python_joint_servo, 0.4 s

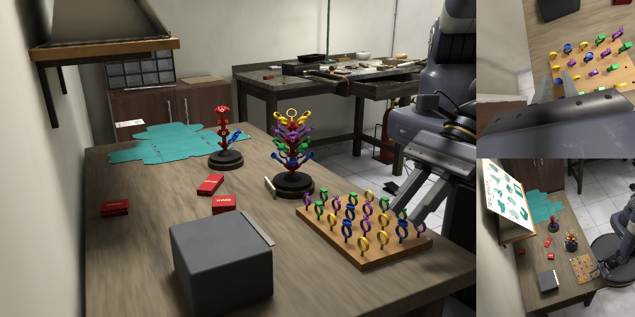R joints -43 48 105 -100 32 -40, 493 241 871, 70 -7 -71, -10 -100 0, 27. Torso joints 521. Base. Camera 918 552 1151, -41 -84 -36, -89 46 -6
arm.servo_j([-0.744, 0.832, 1.834, -1.741, 0.556, -0.695])
arm.gripper.move(0.027)
torso.move(0.521)
base.move(0.000, 0.000, 0.000)

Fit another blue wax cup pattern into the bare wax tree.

arm.servo_j([-0.742, 0.839, 1.834, -1.753, 0.556, -0.684])
